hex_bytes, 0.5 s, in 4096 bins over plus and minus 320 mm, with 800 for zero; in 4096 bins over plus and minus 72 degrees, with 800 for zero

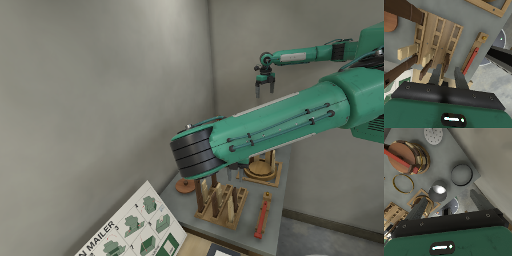R 407 428 1255, 1 100 1, 86 -1 50, 110. L 116 589 689, 0 100 0, 95 0 -30, 34. Base. Camera 770, -5 44 90, 99 11 0

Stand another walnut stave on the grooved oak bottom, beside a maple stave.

8017FD80180080080000079A7F985D7FF8038B6B16800800800
